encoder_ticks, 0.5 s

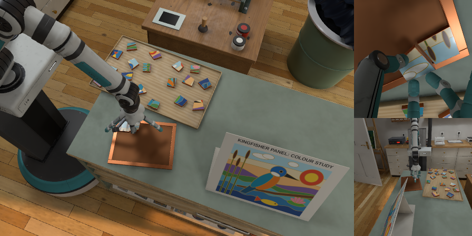R joints -8 33 111 0 36 -104, 550 71 50, 0 0 -100, -38 93 0, 35, tips 0 -24 148, 112 -36 129, 16 24 148, -13 20 148, -112 -36 129. Torso joints 683. Base. Camera 847 -332 1113, -12 42 -90, 94 35 4
1955,2420,3312,2046,2459,866,35,0,-24,148,112,-36,129,16,24,148,-13,20,148,-112,-36,129,683,0,0,2048

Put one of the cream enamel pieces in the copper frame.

1956,2436,3307,2045,2448,876,20,0,-7,140,112,-36,130,15,10,143,-10,8,144,-112,-36,129,683,0,0,2048
